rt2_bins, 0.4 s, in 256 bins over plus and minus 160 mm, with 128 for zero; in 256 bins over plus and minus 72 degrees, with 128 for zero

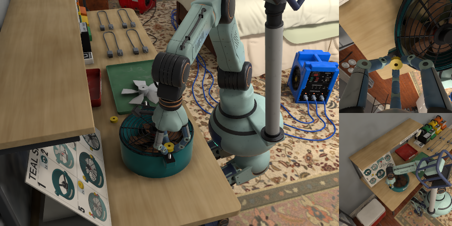R 352 363 146, 1 0 -100, -80 -60 -1, 24, tips 0 -20 146, 18 11 146, -16 10 146. Base. Camera 529 974 772, -22 -75 -62, -96 27 1

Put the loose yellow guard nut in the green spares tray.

0 118 64 146 128 128 115 238 128 127 129 131 130 129 126 129 129 128 128 128
